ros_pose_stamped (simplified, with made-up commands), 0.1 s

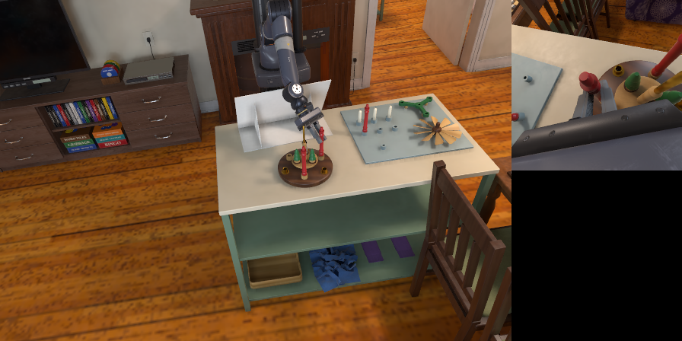R 730 97 130, 59 39 -70, 55 -83 1, 15. Base. Camera 1961 -197 1112, -75 1 -67, 11 99 -11
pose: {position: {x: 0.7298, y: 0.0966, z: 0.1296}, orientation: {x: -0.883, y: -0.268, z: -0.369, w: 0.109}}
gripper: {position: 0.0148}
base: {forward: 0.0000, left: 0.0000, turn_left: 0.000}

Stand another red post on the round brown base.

pose: {position: {x: 0.7294, y: 0.0968, z: 0.1226}, orientation: {x: -0.883, y: -0.268, z: -0.369, w: 0.109}}
gripper: {position: 0.0000}
base: {forward: 0.0000, left: 0.0002, turn_left: 0.000}
